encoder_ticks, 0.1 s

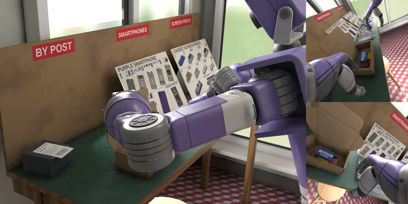R joints 77 50 -68 142 29 -104 89, 403 -141 123, -1 1 -100, 97 -23 -1, 60, tips 15 9 125, 21 84 126, 4 84 125, -12 84 122. L joints 95 62 -79 113 84 -51 -11, 474 158 123, -1 1 -100, -52 85 1, 57, tips 15 -11 124, 21 -82 125, 4 -83 125, -13 -83 122. Torso joints 418. Base. Camera -130 1001 662, 51 -79 -34, -84 -54 2
2927,2616,1274,3660,2382,865,3057,60,15,9,125,21,84,126,4,84,125,-12,84,122,3131,2758,1155,3335,3008,1473,1921,57,15,-11,124,21,-82,125,4,-83,125,-13,-83,122,418,0,0,2048

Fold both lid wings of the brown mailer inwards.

2965,2618,1330,3593,2489,919,2986,40,15,21,125,21,73,126,4,72,125,-12,72,122,3160,2734,1169,3302,3013,1430,1995,36,15,-23,124,21,-70,125,4,-71,125,-13,-71,122,418,0,0,2048
